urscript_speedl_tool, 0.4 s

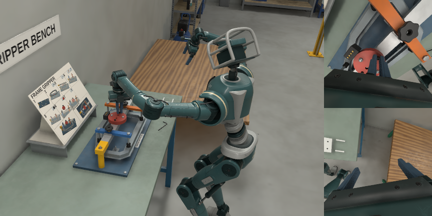R 207 831 2083, -32 92 24, -14 -30 94, 110. L -190 922 1488, 0 100 -2, 95 1 31, 9. Base. Camera 1086, 2 51 86, 100 -5 0

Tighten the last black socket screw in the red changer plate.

speedl(in_tool([0.000, 0.000, 0.000, 0.00, 0.00, 0.00]), a=5) # right
rq_move(0) # right
speedl(in_tool([-0.001, -0.001, 0.000, 0.01, 0.00, 2.06]), a=5) # left
rq_move(255) # left
set_base([0.000, 0.000, 0.000])
